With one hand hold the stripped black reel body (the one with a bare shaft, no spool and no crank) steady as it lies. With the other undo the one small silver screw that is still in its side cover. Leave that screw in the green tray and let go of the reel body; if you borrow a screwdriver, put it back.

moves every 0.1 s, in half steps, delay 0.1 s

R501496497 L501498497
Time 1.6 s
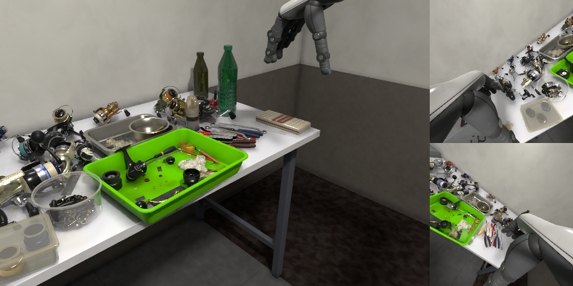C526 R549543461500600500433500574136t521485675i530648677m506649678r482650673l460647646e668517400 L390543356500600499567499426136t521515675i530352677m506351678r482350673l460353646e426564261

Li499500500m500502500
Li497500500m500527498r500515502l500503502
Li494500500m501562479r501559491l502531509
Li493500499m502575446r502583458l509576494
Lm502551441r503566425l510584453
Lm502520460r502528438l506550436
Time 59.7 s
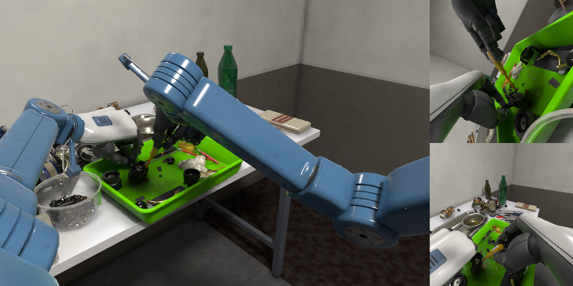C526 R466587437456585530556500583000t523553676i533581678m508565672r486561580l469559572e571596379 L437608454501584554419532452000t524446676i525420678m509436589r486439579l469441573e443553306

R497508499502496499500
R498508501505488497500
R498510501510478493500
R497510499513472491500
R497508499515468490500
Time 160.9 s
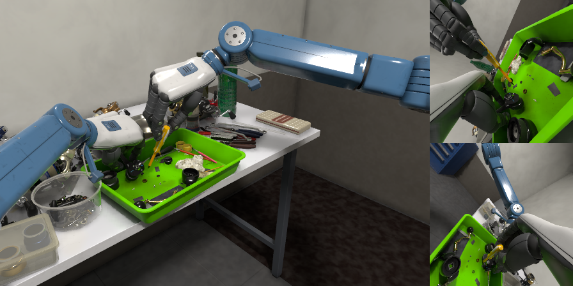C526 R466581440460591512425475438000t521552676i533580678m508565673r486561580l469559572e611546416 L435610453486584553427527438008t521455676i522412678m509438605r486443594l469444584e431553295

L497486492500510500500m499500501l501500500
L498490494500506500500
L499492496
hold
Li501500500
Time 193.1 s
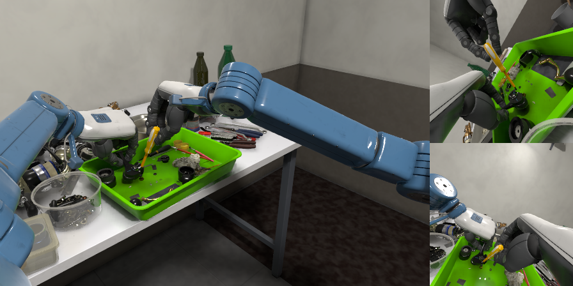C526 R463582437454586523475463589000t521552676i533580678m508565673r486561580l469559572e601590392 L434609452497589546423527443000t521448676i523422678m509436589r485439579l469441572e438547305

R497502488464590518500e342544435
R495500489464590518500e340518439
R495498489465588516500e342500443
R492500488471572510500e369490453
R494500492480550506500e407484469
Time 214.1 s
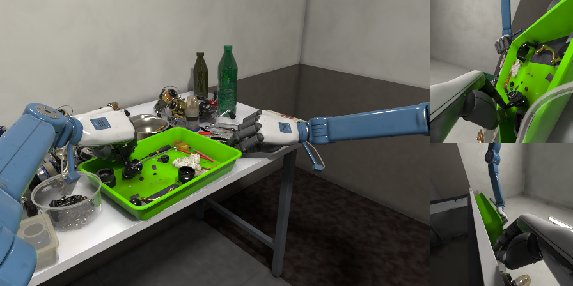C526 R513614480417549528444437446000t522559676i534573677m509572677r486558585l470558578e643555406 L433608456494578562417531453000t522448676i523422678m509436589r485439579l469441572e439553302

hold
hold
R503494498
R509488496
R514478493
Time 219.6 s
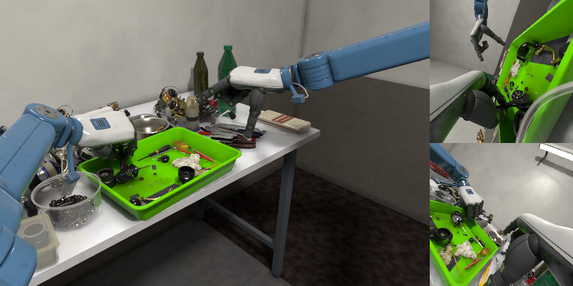C526 R506584474454585525419448527100t521484675i522649676m509562605r486557594l470555584e653507411 L433608456494579562417531453000t519442674i529430676m509436589r485439579l469441572e439553302

Lt504501503i497496503
Lt505499502i500498502l501502509
Lt502496499i501504499m500500502r500500502
Lt501486495i502515495m500500497r500500497l501499498
Lt503477491i504523490m500501495r500500496l501499496
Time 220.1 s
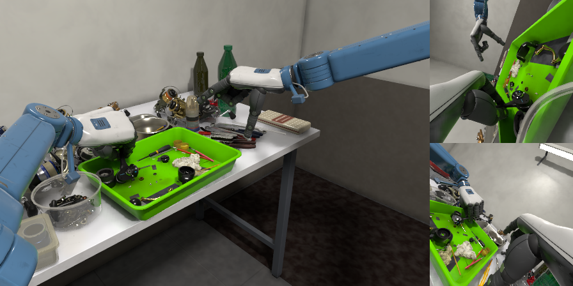C526 R506584474454585525419448527100t521484675i522649676m509562605r486557594l470555584e653507411 L433608456494579562417531453000t521443677i524426678m509438605r486443594l470445584e439553302

Rt500506501i500492502 Lt503473489i505527488m500500495r500500496
R496496493t500509501i500488502 Lt503474490m500500495r500500496l501499496
R490496490t500511501i500487502 Lm500500496r500500496
R483496482497506502500t500510500i500489500 Lm500500496r500499496l500499497
R478498479492516503500t500510500i500490500 Lm500500496r500499496l500499497
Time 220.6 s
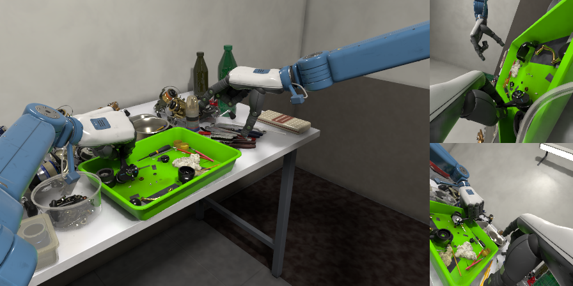C526 R504584473454585525419448528081t522495676i522634678m509562605r486557594l470555584e652508411 L433608456494579562417531453000t520442676i524428678m509438597r486443587l470443578e439553302

R476498475489520505500t500510500i500490500e473502511 Lm500500496r500499496l500499497
R475498474489522505500t500510500i500490500e473502511 Lm500500496r500499496l500499497e510490515
R473498475489524505500t500511500i500490500 L499496496m500499496r500499497l500499497
R474498476489524505500t500511500i500490498 Lr500499497l500499498
R474502476489524505500t500510499i500490492 Lm500498498r499498498
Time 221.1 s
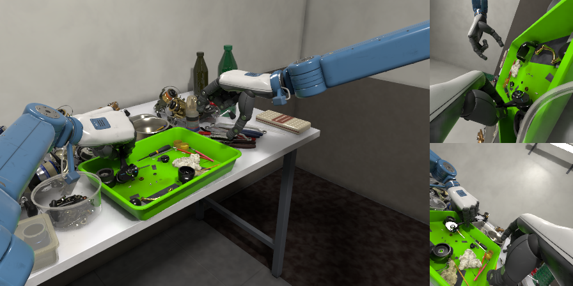C526 R498585467454586525430448549056t522512676i522617678m509562605r486557594l470555584e647508413 L433608456494578562417531453000t520442676i524428678m509438590r486441581l469441573e438553302

R474500476489522505500t500510494i500490486
R473502478489522505500t500510486i501491483 Lr500498499
R473502478489524505500t501508485i502492488
R473504478489524505500t500503492i502491494e452506515
R473502478489524505500t501503492i502491498e450502515
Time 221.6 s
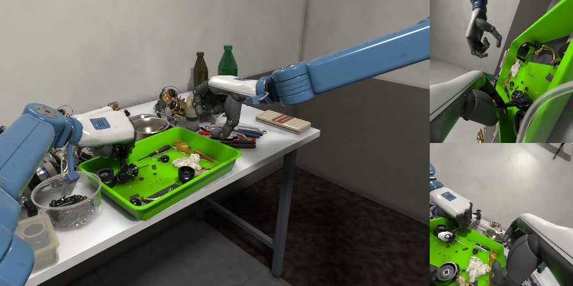C526 R491586462455586525446452569031t523529661i523600657m509562605r486557594l470555584e639510416 L433608456494579562417531453000t520442676i524428678m509436589r486439579l469441572e438553302

R471504479489522505500t501506494i501490500e447504514
R472504480489522505500t502509495i501490500
R472504480489524505500t501510499i500495500
R472504480488524503500t501508499i501495499 L502496496
R472506480488524503500t500507500
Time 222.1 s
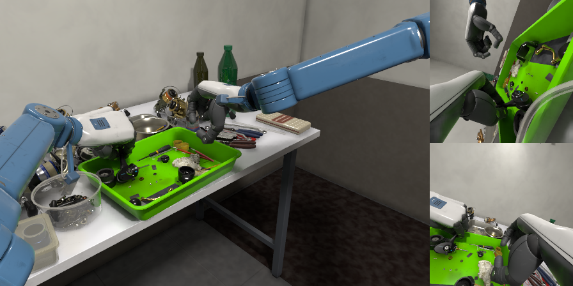C526 R483588457455586524465458584013t524540655i525587657m509562605r486557594l470555584e627512419 L433608456494579562417531453000t520442676i524428678m509436589r486439579l469441572e438553303

R470508481489524505500t500508500i500497500
R470508481489522505500t500498499i500498499r500500499e434508509
R472508483488522503500t501502498i501493498m500500497r500500497l500500498
R472506483489524505500t500501500i500499500m500500501r499500500l500500501
R472508483489524505500t500505501m500500501r500500501l500500501
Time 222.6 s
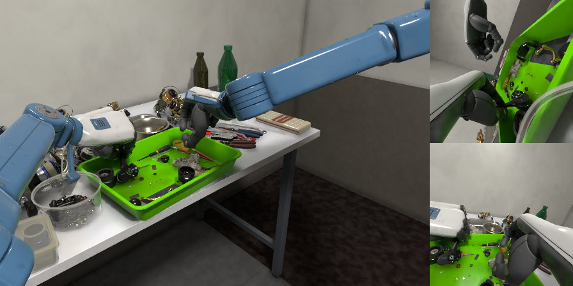C526 R477590453455586524484466593006t524544654i526582656m509562604r486557593l470555584e616514421 L433608456494579562417531453000t520442676i524428678m509436589r486439579l469441572e438553302

R472510483488524503500t500504499i500499499m500500501r500501500l501500500
R473510485488522503500t500501500i500501500r500501500l501500500
R471512486489522505500t500501501e437510499
R472512487489524505500i499502501m500500501r500500501l500500501e436510498
R472510487488524503500t500501500e439518496
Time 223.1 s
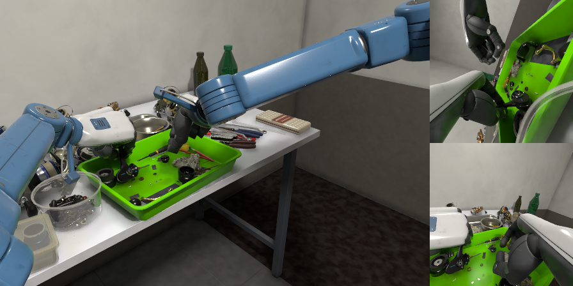C526 R469594450456587523507477597002t525549654i526583656m509561605r486558594l470555584e601518422 L433608456494578562417531453000t520442676i524428678m509436589r486439579l469441572e438553302

R474512486488524503500e442524493
R472514487489524505500e441522492
R473514489489524505500e443522491
R473516489489522505500e444522489
R474516491489522505500e446524488
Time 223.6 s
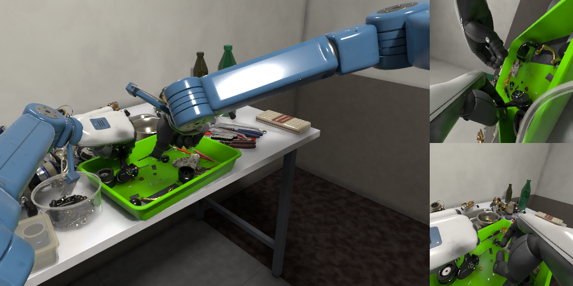C526 R462598447456587523530490595001t525550654i525584657m509561606r486557594l470556585e587522420 L433608456494578562417531453000t520442676i524428678m509436589r486439579l469441572e439552303

R476516492488524503500e448524487
R476518492488524503500e449524486
R475518495491520504500e452518487
R476518497493514504500
R479520497497508502500
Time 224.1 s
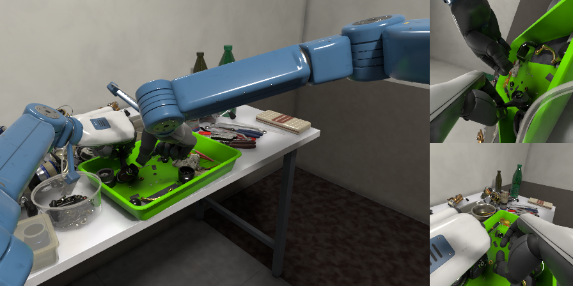C526 R454604446457587522550503586001t525550654i525584657m509561606r486557594l470556585e574528417 L433608456494578562417531453000t520442676i524428678m509436589r486439579l469441572e438553302

R480522499
R483520500500500500500m499501500
R487516499i501500500
R491510501
R494508502
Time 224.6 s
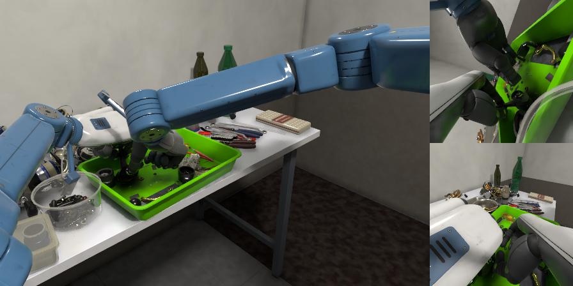C526 R450610446457587522552504585002t525550654i526584657m508562606r486557594l470556585e569531415 L433608456494578562417531453000t520442676i524428678m509436589r486439579l469441572e438553302

hold
R499500496
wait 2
Ri499500500m501500500
hold
Le524504518
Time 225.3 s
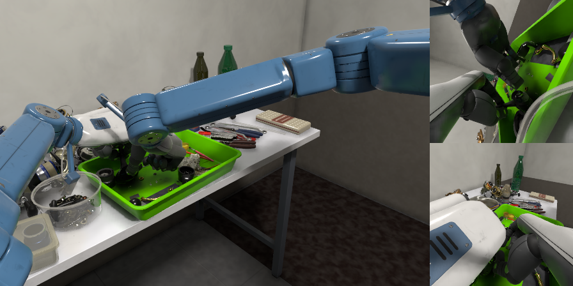C526 R449611447457587522552504585002t525550654i526584657m509562606r486557594l470556585e569532415 L433608456494578562417531453000t520442676i524428678m509436589r486439579l469441572e438553302

Le532512519
Le534516518
Le530512519
L499496496e530508519
Le531506520
